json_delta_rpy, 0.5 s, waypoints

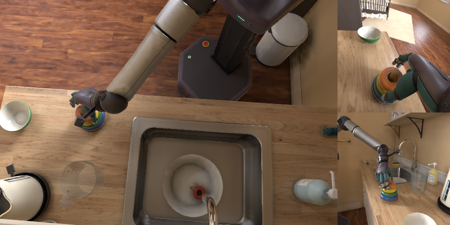R 792 -31 265, 36 3 -93, 12 -99 1, 85, tips 15 -3 125, 24 97 125, 6 97 126, -10 40 66, -22 39 60. Camera 699 329 1125, -15 -19 -97, -76 65 -1

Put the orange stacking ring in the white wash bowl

{"arm": {"position": {"x": 0.1, "y": 0.0, "z": 0.1}, "grip": 0.53, "thumb": {"thumb_x": 0.6, "thumb_y": 11.7, "thumb_z": 0.1}, "index": {"index_x": 0.0, "index_y": -13.3, "index_z": 0.2}, "middle": {"middle_x": 0.0, "middle_y": -13.0, "middle_z": 0.1}, "ring": {"ring_x": -0.1, "ring_y": -0.5, "ring_z": -0.5}, "little": {"little_x": 0.3, "little_y": -0.2, "little_z": 0.2}}}
